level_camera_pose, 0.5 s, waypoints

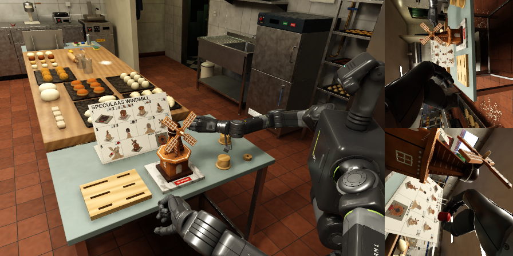R 21 604 1134, -62 21 75, -78 -25 -57, 15, tips 15 30 125, 24 61 125, 7 59 125, -10 42 56, -22 42 51. L -62 576 505, -70 68 20, -19 9 -98, 23, tips 15 -28 124, 24 -65 125, 6 -66 126, -10 -40 66, -21 -39 59. Base. Camera 812, 2 48 88, 100 -4 0
R505651534438521575422475443015t500500500i500500500m500500500r500500500l500500500 L485644376430568520481509402023t500500500i500500500m500500500r500500500l500500500 B500500500

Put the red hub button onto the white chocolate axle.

R520639510450485585418476447000t502512497i499493498m500495498l501499501 Ll500500499
